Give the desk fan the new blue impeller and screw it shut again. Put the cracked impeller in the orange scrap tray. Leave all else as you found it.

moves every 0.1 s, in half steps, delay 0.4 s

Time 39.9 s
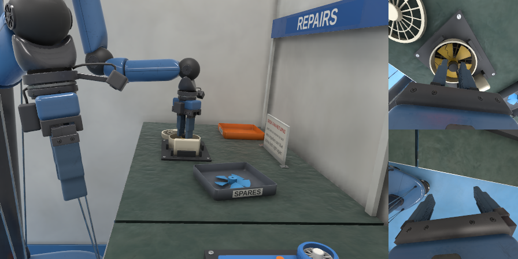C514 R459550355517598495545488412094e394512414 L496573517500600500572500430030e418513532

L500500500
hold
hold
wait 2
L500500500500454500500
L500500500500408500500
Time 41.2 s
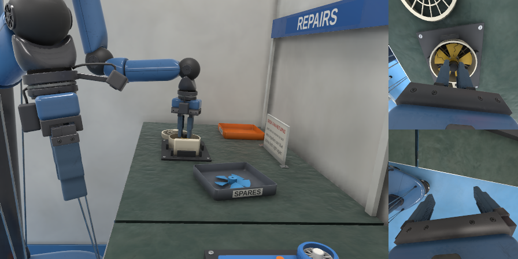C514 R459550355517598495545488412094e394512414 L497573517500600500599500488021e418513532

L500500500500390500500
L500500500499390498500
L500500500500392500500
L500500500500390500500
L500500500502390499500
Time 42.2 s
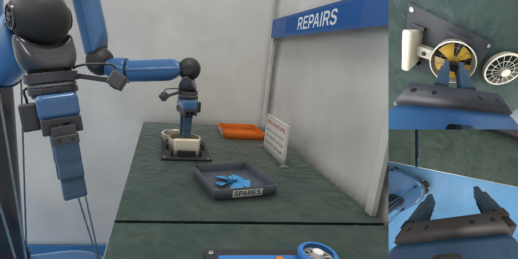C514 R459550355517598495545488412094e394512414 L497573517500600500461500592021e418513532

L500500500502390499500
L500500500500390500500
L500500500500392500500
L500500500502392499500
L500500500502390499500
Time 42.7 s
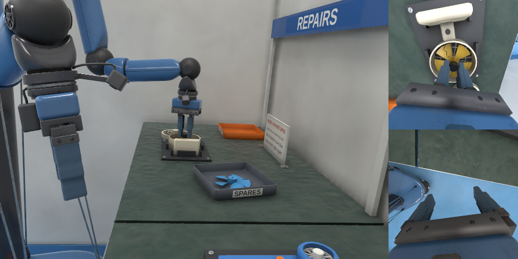C514 R459550355517598495545488412094e394512414 L497573517500600500401500513021e418513532

L500500500501396498510
L500500500499436498509
L500500500500478500500
hold
hold
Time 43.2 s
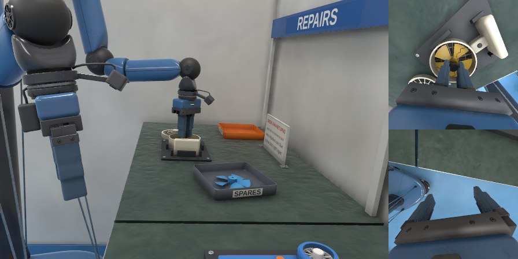C514 R459550355517598495545488412094e394512414 L497573517500600500438500421021e418513532

hold
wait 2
L500500500500546500500
L500500500500594500500
L500500500500610500500
L500500500500608500500
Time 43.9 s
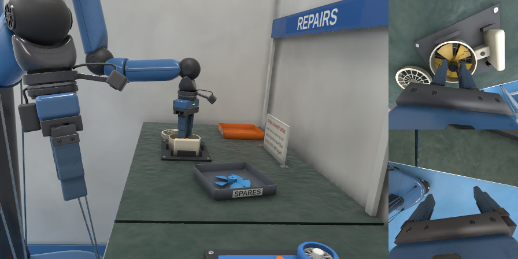C514 R459550355517598495545488412094e394512414 L497573517500600500454500411030e418513532

L500498500498608501500
L498498501498610501500
L500500500500610500500
L500500500500610500500
L500500500500610500500
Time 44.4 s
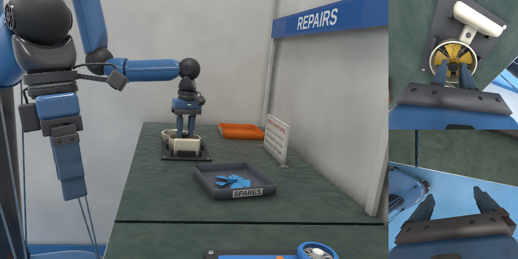C514 R459550355517598495545488412094e394512414 L497573517500600500403500477030e418513532

L500500500500610500500
L500500500501608502500
L500498500501608502500
L500498500500610500500
L498500501498610501500
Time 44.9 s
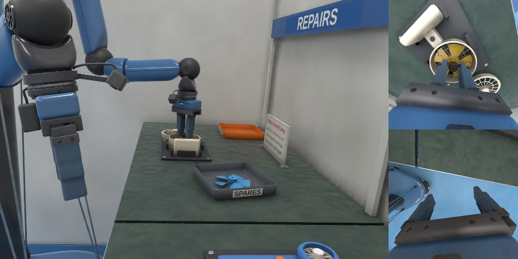C514 R459550355517598495545488412094e394512414 L497573517500600500432500573030e418513532

L498500501498610501500
L500500500500610500500
L500500500500610500500
L500500500500608500500
L500498500500610500500
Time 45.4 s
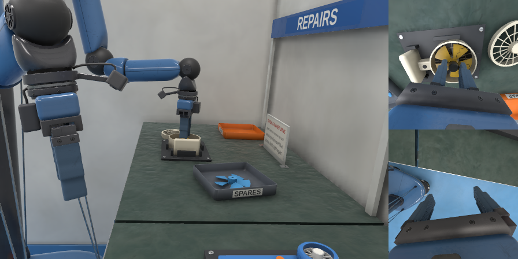C514 R459550355517598495545488412094e394512414 L496573517500600500528500596030e418513532

L500498500500610500500
L500500500500610500500
L500500500500610500500
L500500500500610500500
L500500500500610500500
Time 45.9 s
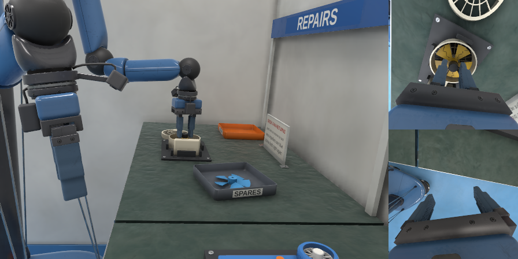C514 R459550355517598495545488412094e394512414 L497573517500600500597500524030e418513532

L498500501500608500500
L498498501500600500500
L500498500500564500500
hold
hold
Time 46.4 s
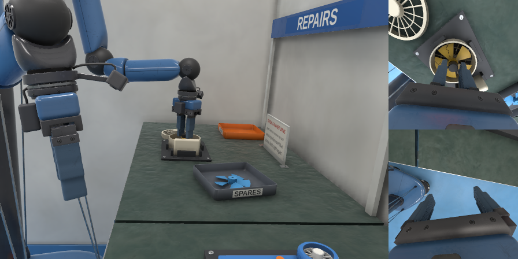C514 R459550355517598495545488412094e394512414 L497573517500600500569500428030e418513532

L500500500500500500470
hold
hold
hold
hold
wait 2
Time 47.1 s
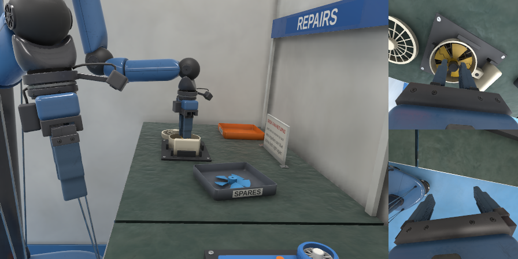C514 R459550355517598495545488412094e394512414 L497573517500600500537500407030e418513532

hold
L500500500500454500500
L500500500500408500500
L500500500500392500500
L500500500500390500500
L500500500500390500500
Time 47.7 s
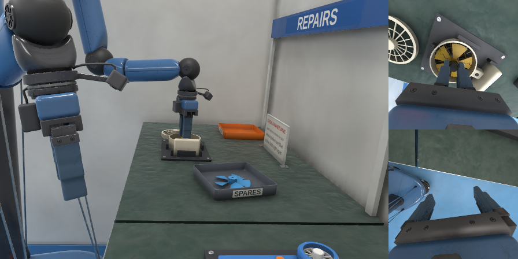C514 R459550355517598495545488412094e394512414 L497573517500600500541500409021e418513532

L500500500500390500500
L498500501500392500500
L498500501500392500500
L500500500502390499500
L500500500502390499500
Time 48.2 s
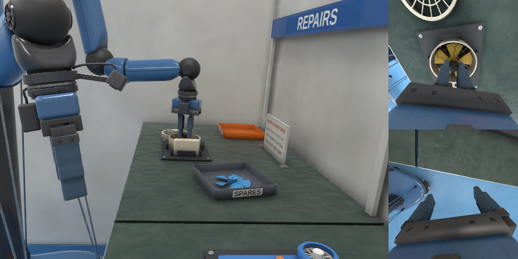C514 R459550355517598495545488412094e394512414 L497573517500600500599500489021e418513532

L500500500500390500500
L500500500500390500500
L500500500502390499500
L500500500502390499500
L500500500502390499500
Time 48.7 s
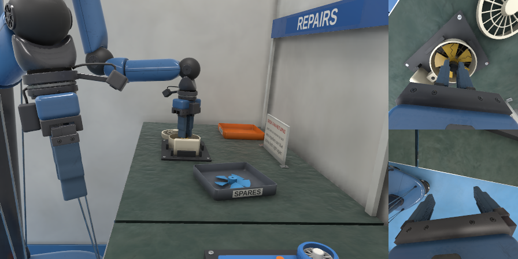C514 R459550355517598495545488412094e394512414 L497573517500600500560500580021e418513532

L500500500501392498500
L500500500501392498500
L500500500500390500500
L500500500500390500500
L500500500500390500500
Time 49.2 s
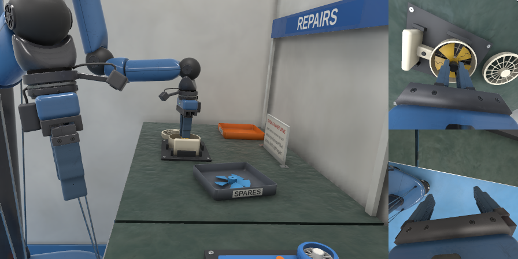C514 R459550355517598495545488412094e395512414 L497573517500600500461500592021e418513532

L500500500500390500500
L500500500500390500500
L500500500502392499500
L500500500502390499500
L500500500500390500500
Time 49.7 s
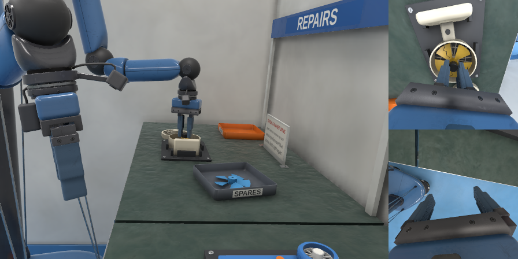C514 R459550355517598495545488412094e394512414 L497572517500600500401500513021e418513532

L500498500500398500500
L500494500502438499500
L500492500502478499500
L500494500
hold
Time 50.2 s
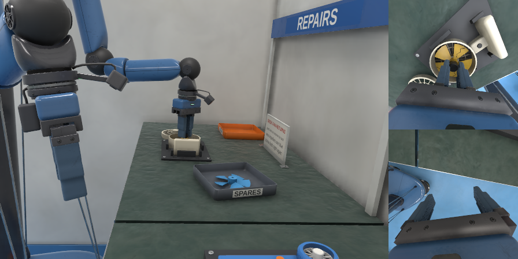C514 R459550355517598495545488411094e394512414 L496572517500600500438500421021e418513532

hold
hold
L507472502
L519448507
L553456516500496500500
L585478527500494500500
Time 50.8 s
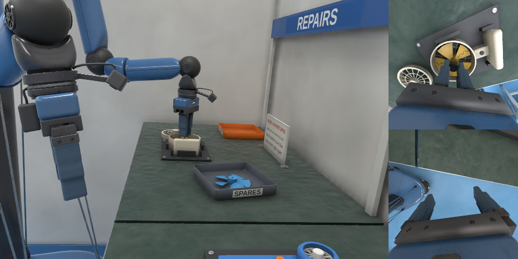C514 R459550355517598495545488412094e394512414 L497571517500600501454500411021e418513532

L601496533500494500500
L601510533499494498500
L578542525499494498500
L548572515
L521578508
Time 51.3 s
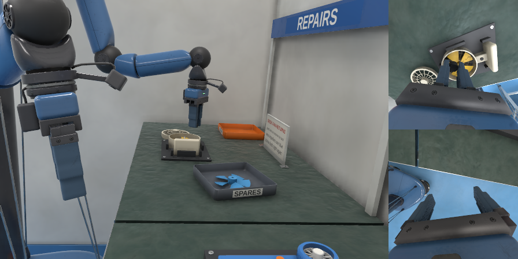C514 R458550355517598495545488411094e394512414 L507563520500600500456500410022e429510531

L505566503
L498546499
L498530499500500500517
hold
hold
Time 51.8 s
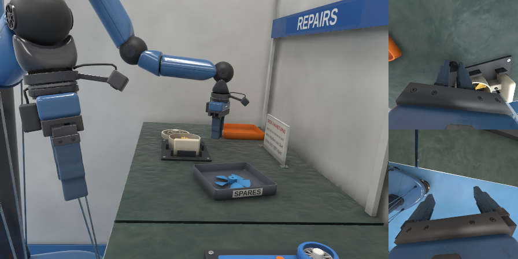C514 R459550355517598495545488412094e395512414 L526576527499600500460500408021e448502532

hold
hold
hold
hold
hold
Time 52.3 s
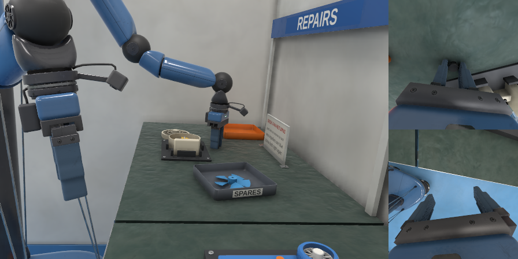C514 R459550355517598495545488412094e394512414 L526583526500600500460500408036e450500532

L500474500
L499444498499500498500
L495420497499500496500
L486414496496500493500
L469432488490502482500
L453458483485502471500
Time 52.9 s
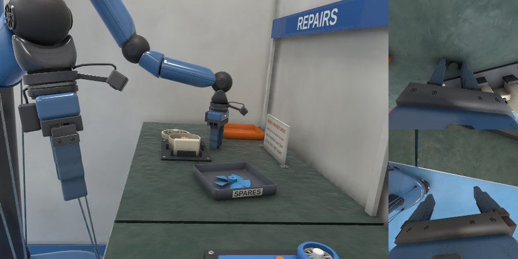C514 R459550355517598495545488412094e394512414 L525581526500600500460500408038e449501532

L446480480483502465500
L446492480483502465500
L446498479483502465500
L448498478483502465503
L448502480483504465500
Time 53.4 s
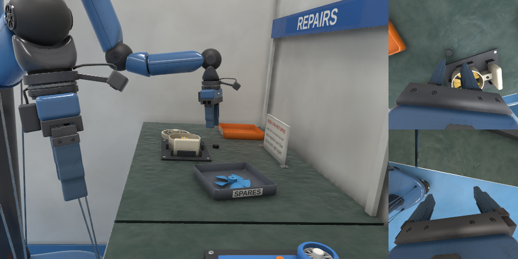C514 R459550355517598495545488411094e395512414 L519563524514599493459500409038e432509533

L449506482484502467500
L461520487488500474500
L475530493493502483500
L488522495496502493500
L498510499
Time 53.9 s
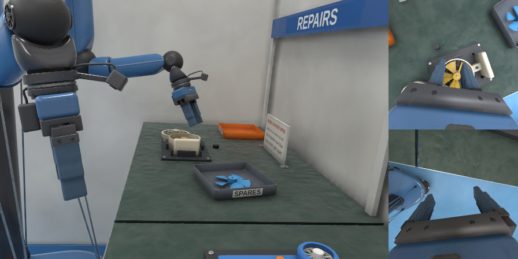C514 R459550355517598495545488411094e395512414 L505561518545587478457500410038e399515535

hold
hold
L500512500500500500496
L500528500500500500493
L502534499
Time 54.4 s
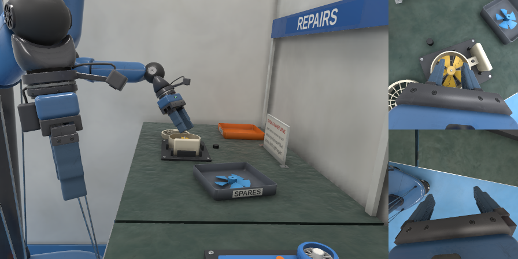C514 R459550355517598495545488412094e394512414 L499566516556578473456500410041e386514536

L502530499
L500518500
hold
hold
L500498500500500500466
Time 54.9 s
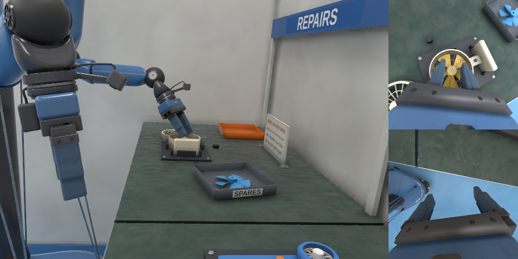C514 R459550355517598495545488412094e394512414 L499571516556578473456500410034e387514536

hold
L500500500
hold
hold
hold
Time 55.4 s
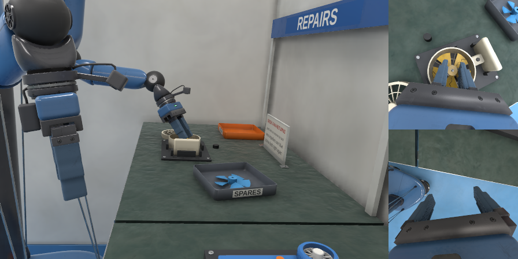C514 R459550355517598495545488412094e394512414 L499573516556578473456500410024e388514536

L500482500
L500464500
L501446502
L507438508500498500500
L531446535501492502500
L555460561501486502500
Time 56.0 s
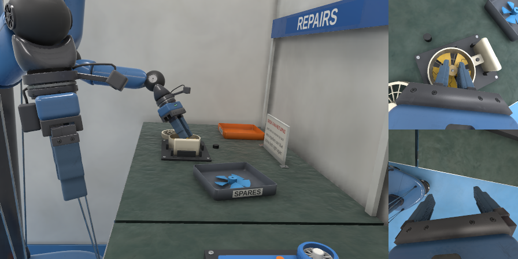C514 R459550355517598495545488412094e394512414 L499572516556578473456500410023e387514536

L569480578501484502500
L572496583501482502500
L573500585502482501500
L573498585502482499500
L571498583502482499500
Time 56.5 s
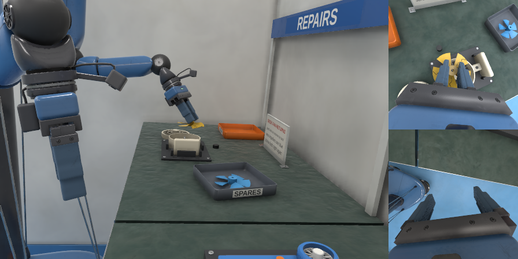C514 R459550355517598495545488411094e394512414 L505558523557579476461500408023e392515535

L571498583502482499500
L573498585500482500500
L573500585500480500500
L573500585501480498500
L572500583501482498500
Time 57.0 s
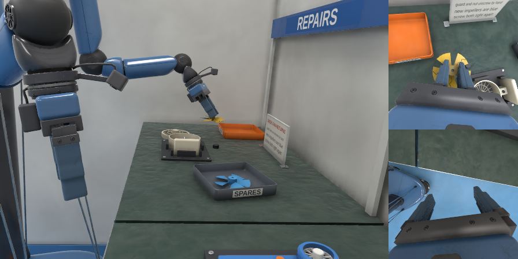C514 R459550355517598495545488412094e395512414 L526558546559579486477500403023e413514538

L569512580501482498500
L561528572501484498500
L539544549499490498500
L519550522
L506534505502498499500
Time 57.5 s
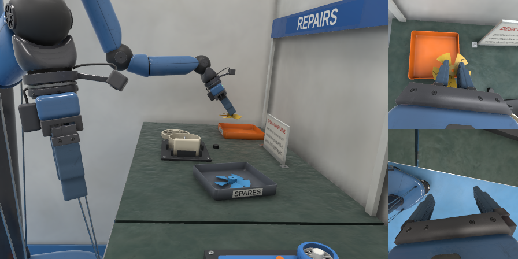C514 R459550355517598495545488412094e394512414 L546558570561579496494500400023e434508547

hold
hold
hold
L498520501
L498538501
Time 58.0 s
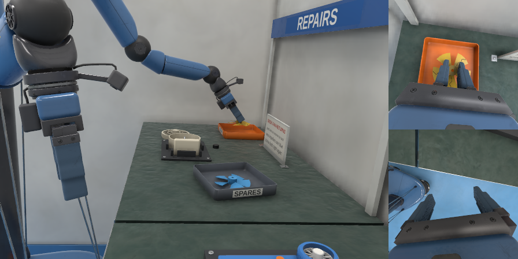C514 R459550355517598495545488412094e394512414 L556568581562578501502500400023e447500553

L500542500
L500534500
L498526501
L498516501500500500517
L498508501
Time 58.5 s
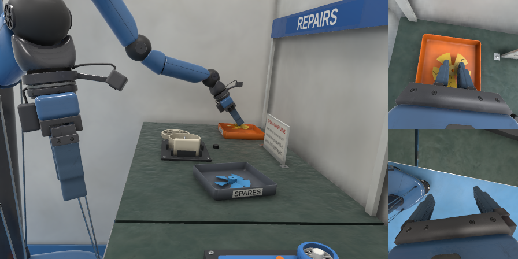C514 R459550355517598495545488412094e394512414 L555572581562578502502500400023e448499553

hold
L500500500
hold
hold
hold
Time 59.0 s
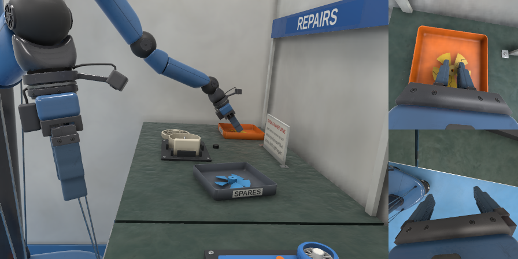C514 R459550355517598495545488412094e394512414 L555579581562578502502500400023e452496555

hold
L500470500
L501438498
L496420480500504500500
L492416459501508502500
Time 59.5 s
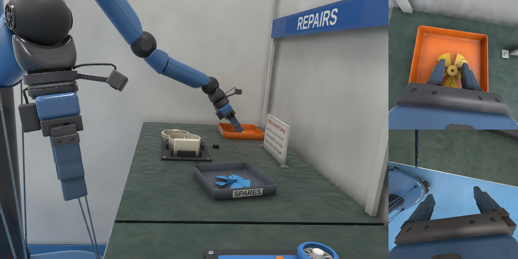C514 R459550355517598495545488412094e394512414 L555579581562578502502500400040e452496555

L487442429501512504500
L484472403501518504500
L482492391499520504500
L482498389499520504500
L482502391501520504500
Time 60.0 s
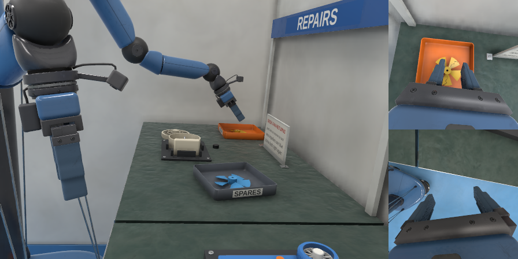C514 R459550355517598495545488412094e395512414 L555563577562579500499501400040e444502550

L482502391501522504500
L482500391499522504500
L480500389499522502503
L480500391498520501500
L480500391499520502500
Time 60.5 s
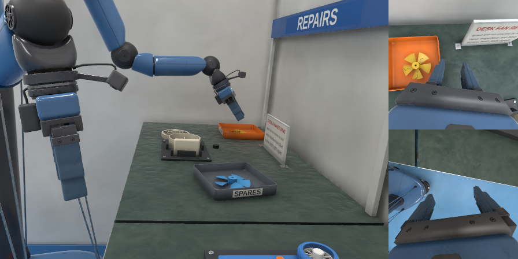C514 R459550355517598495545488412094e395512414 L550559548558581490482501402040e437507541

L482500391499522502500
L482500391498522501500
L482500391498522499500
L482498391498520499500
L480498391498520499500
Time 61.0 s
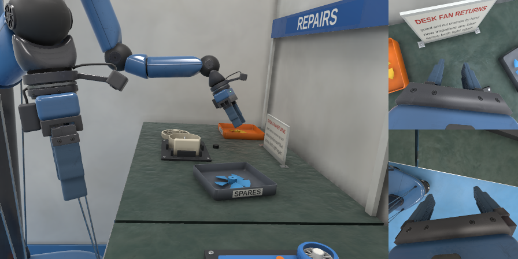C514 R459550355517598495545488412094e395512414 L544559517553583479463501407043e434509533

L480500391498522499500
L480500391498522499500
L482498391498520499500
L480498391497520497500
L481500393497520497500
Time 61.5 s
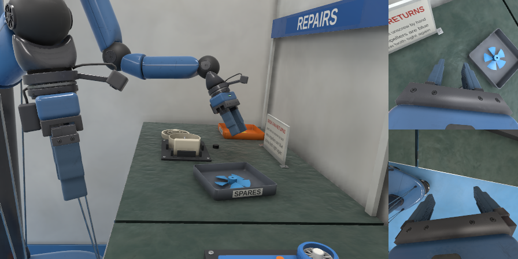C514 R459550355517598495545488412094e394512414 L540559487548582468445500417043e434508526

L480518397497520497500
L485534406497518497500
L489548441498512499500
L494550473498506499500
L498532494
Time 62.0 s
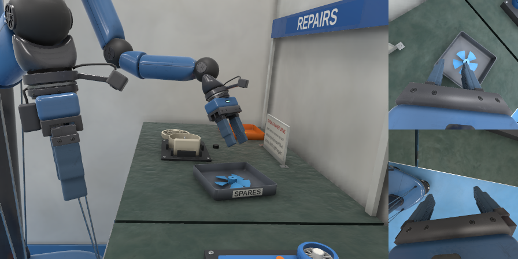C514 R459550355517598495545488412094e395512414 L534560457542580458429500429043e438505516

hold
hold
hold
L500516500500500500496
L502534499500500500491
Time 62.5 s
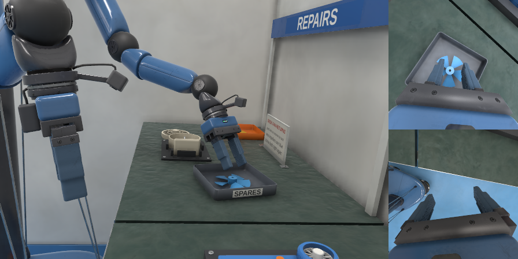C514 R459550355517598495545488411094e394512414 L532570442539579452423500436043e443500509

L504538501
L503532503
L501518502
hold
L500498500
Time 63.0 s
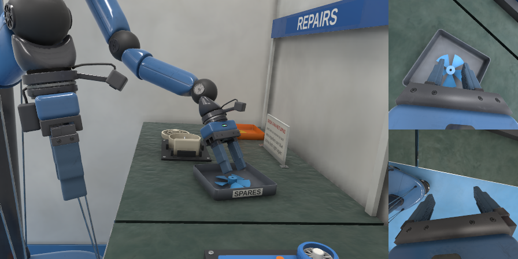C514 R459550355517598495545488411094e394512414 L532574442539579452423500436043e445498508

L500498500500500500466
hold
L500500500
hold
hold
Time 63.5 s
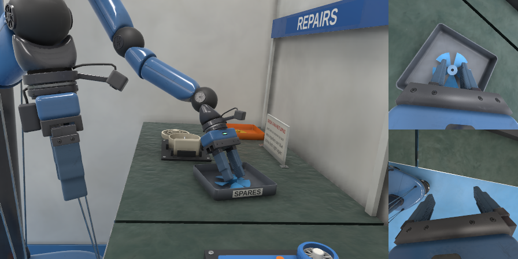C514 R459550355517598495545488412094e395512414 L533579443539579452423500436034e448496507

hold
L500470500
L499438502
L492420517500496500500
L482416537500492500500
L469438565502490501500
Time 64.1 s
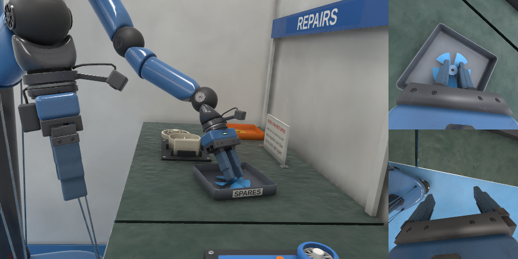C514 R459550355517598495545488411094e394512414 L533578443539579452423500436023e448496507

L460470589502486501500
L456492598501484502500
L455500601500484500500
L455502601500482500500
L453502602500482500500
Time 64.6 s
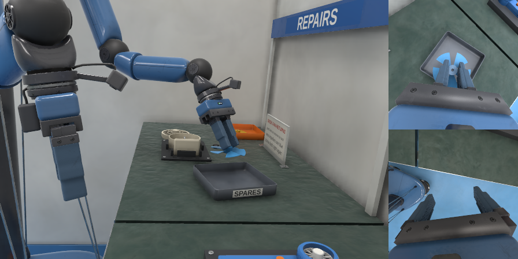C514 R459550355517598495545488411094e395512414 L528559453542579456427500432023e435506516

L455502601500484500500
L455502601500484500500
L453502603500482500500
L455502601500482500500
L455504601500484500500
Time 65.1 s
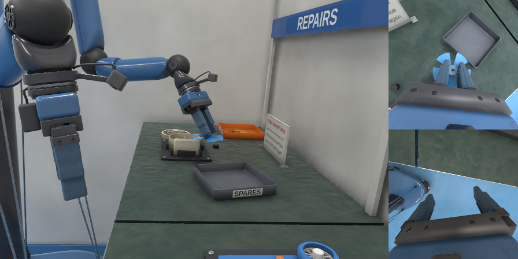C514 R459550355517598495545488411094e395512414 L515558481548579463439500421023e414514530

L457510594501484498500
L468528568501488498500
L482542539500494500500
L494530516
L499510504500498500500
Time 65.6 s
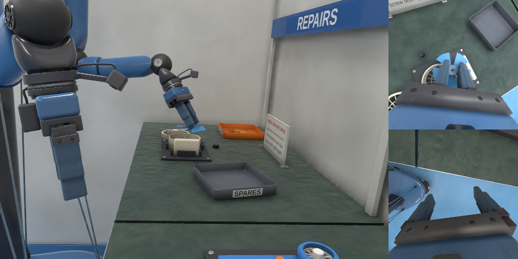C514 R459550355517598495545488412094e395512414 L502559509554579470452500412023e394515536

L500502500
hold
hold
L500508500
L501516502
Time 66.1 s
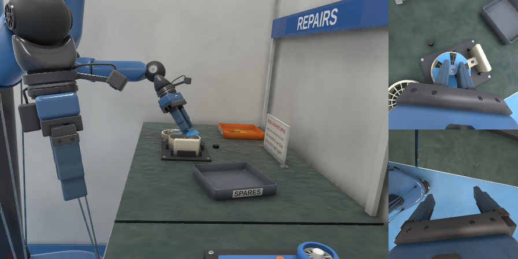C514 R459550355517598495545488411094e394512414 L499565516556579473456500410023e387514536

L501518502
L500518500
L500520500
L500518500
L500518500
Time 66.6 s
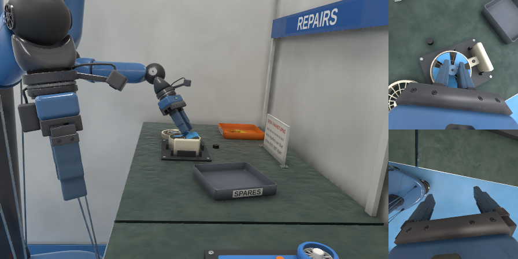C514 R459550355517598495545488412094e394512414 L499567516556579473456500410023e387514536

L500516500
L500510500
L500504500
hold
hold
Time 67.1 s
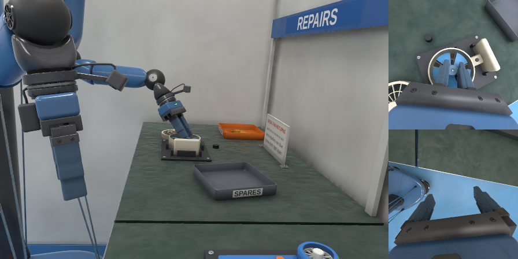C514 R459550355517598495545488412094e394512414 L499573516556579473456500410023e388514536

L500502500501500502515
hold
hold
hold
hold
hold
